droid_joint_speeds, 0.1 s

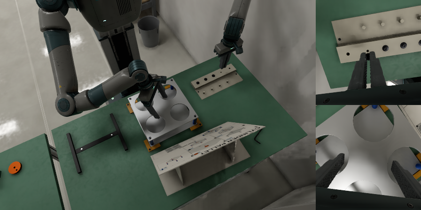R joints 53 20 -65 115 -129 99 34, 540 10 96, 21 21 -96, 71 -71 0, 108. L joints 65 72 -81 119 -104 81 47, 470 417 80, 1 0 -100, -2 -100 0, 8. Torso joints 801. Base. Camera 1015 -162 1013, -46 15 -87, 44 90 -7

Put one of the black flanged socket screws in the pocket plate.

[0.34, 0.40, 0.02, 0.34, 0.49, 0.01, 0.24, 0.31, 0.29, -0.43, 0.12, 0.11, 0.18, 0.41, 0.22, 1.00, 0.000, 0.000, 0.000, 0.00]
